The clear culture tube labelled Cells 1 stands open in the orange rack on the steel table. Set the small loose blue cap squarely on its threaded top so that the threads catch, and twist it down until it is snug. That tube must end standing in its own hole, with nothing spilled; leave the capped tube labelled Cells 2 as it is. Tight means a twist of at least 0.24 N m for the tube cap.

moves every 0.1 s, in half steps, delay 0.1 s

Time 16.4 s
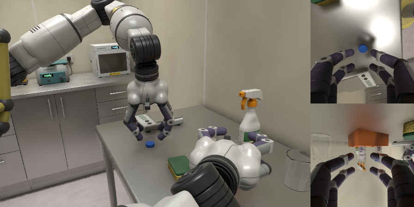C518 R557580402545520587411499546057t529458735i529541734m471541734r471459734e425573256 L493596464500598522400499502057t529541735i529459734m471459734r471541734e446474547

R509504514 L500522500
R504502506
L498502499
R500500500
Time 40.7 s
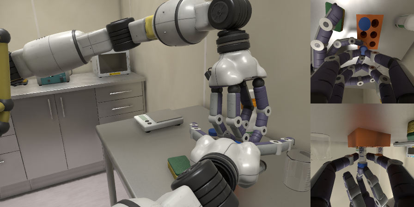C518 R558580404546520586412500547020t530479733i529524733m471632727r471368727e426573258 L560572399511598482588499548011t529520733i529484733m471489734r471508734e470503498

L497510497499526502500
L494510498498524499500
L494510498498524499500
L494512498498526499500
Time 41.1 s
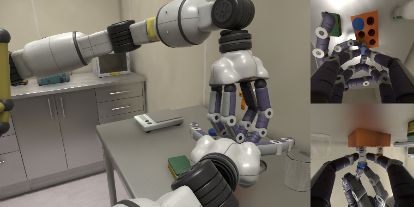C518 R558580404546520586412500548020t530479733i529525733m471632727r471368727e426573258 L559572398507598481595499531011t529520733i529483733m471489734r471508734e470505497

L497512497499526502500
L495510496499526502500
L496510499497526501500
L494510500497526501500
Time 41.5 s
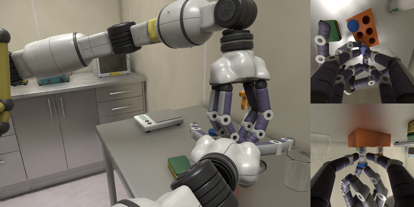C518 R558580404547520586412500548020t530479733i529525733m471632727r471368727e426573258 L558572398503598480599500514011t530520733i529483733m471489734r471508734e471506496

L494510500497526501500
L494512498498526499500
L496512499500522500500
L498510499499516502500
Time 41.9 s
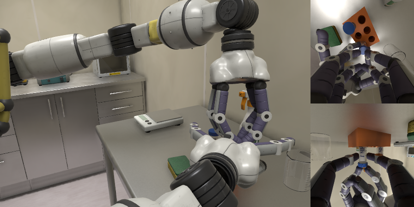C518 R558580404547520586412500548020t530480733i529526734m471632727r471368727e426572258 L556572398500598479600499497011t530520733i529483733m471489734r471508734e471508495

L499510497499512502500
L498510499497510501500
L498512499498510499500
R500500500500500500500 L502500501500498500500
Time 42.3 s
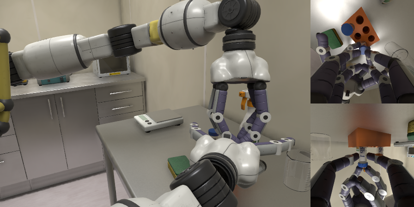C518 R558580404547520586412500548021t530480733i529526734m471632727r471368727e426572258 L556572398498598479599500490011t530520733i529483733m471489734r471508734e471509494

hold
hold
hold
hold
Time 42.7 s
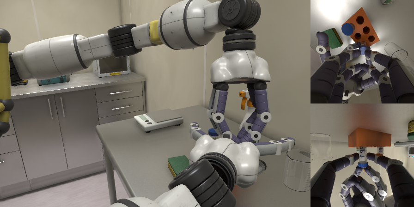C518 R558580404548520586413500549020t530480733i529526734m471632727r471368727e426572258 L556572398498598480600500492011t530520733i529483734m471489734r471508734e471509493

L498502499500504500500
R500500500 L498506499500508500500
L498508499500510500500
L498510499500512500500
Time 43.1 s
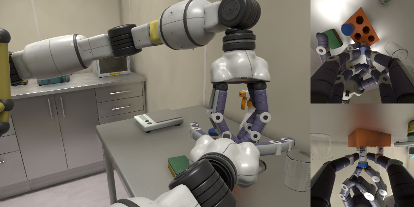C518 R558580404548520586413500549021t530480733i529526734m471632727r471368727e426572258 L556572398498598480599500489011t530520733i529483733m471489734r471508734e471509493

L498510499500510500500
hold
L500510500
hold
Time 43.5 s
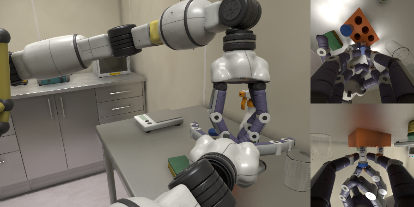C518 R558580404548520585413500549021t530480732i529526734m471632727r471368727e426572258 L555572398497598480599500485011t530520733i529483733m471489734r471508734e471509493

hold
Rt500490499i500506499
Rt500492497
Rt500492497
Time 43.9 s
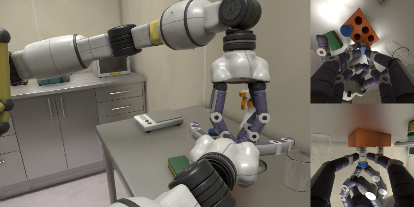C518 R558580404548520586413500549026t530476731i529528734m471632727r471368727e426572258 L555572398497598480599500485011t529520733i529483733m471489734r471508734e471509493

Rt500486500i500508500
Rt500482504i500510501
hold
Rt500493503
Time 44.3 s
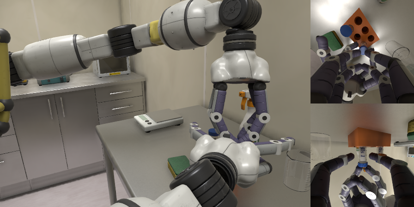C518 R558580404547520586412500548055t530458732i529538734m471632727r471368727e426572258 L555572399497598480599500485011t529520733i529483733m471489734r471508734e471509492

hold
hold
R499500497t500501500 L501508498t500484493i500525487m500527486r500473485
R498498493t500502499 Lt500501498i500504496m500502495r500498495
R494496487 L501506498t501519501i500479501m500475500r500524500
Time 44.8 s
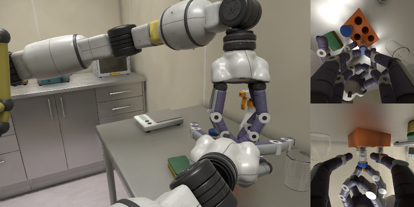C518 R558580404547520586412500548061t530454734i529541734m471632727r471368727e426572258 L555572399497598481599500485011t529520733i529483733m471489734r471508734e471509492

R489492478 Lt501521501i500469502m500467501r500537501
R482488469t500501500 L498496499t500527503i500470503m500468503r500534503
R478482459 L498488499t500521501i500485501r500519501
R474480451e475488456 L500468500t500507500
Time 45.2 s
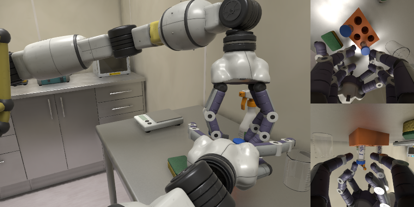C518 R555579400547520586413500549059t530456733i529541734m471632727r471368727e424572254 L556573398497598480599500484060t530543734i529457734m471459734r471541734e471509493

R470476445e469486449 L500452500t500498500i500499500
R468476444e467492453 L499434497t500495500
R469478447e468496457 L498424499
R475482454e473498466 L500416500
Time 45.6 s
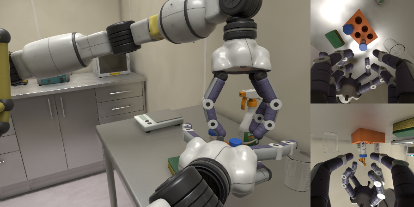C518 R549574389548520585413500549059t530456733i529541734m471632727r471368727e418569243 L555564398497598479599500484070t530549734i529452735m471453734r471547735e470505491

R479484461e475500471 L502420501
R483488472e482500480 L501434498
R487490478 L501448498
R493494486 L500468500
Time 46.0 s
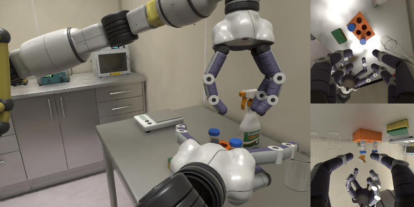C518 R545571380548520586413500549059t530456733i529541734m471632727r471368727e412567236 L556547398497598479599500484070t530548734i529452735m471453734r471547735e468497485

R497498492 L500482500
hold
hold
hold
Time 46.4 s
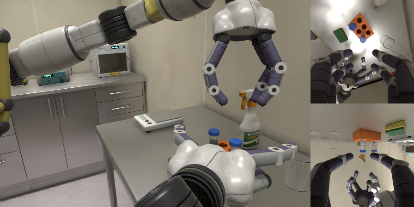C518 R544570378547520586412500548059t530456733i529541734m471632727r471368727e411567235 L555542398497598480599500484070t530548734i529452735m471453734r471547735e467494482

hold
hold
hold
hold
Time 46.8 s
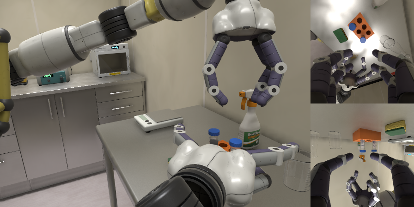C518 R544570378547520586412500548059t530456733i529541734m471632727r471368727e411568235 L555542398497598480599500484070t530548734i529452735m471453734r471547735e467494482

hold
hold
hold
hold
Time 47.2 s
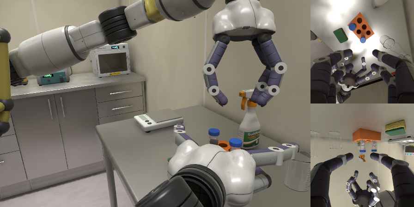C518 R544570378547520586412500548059t530456733i529541734m471632727r471368727e411568235 L555542398497598480599500484070t530548734i529452735m471453734r471547735e467494482

done
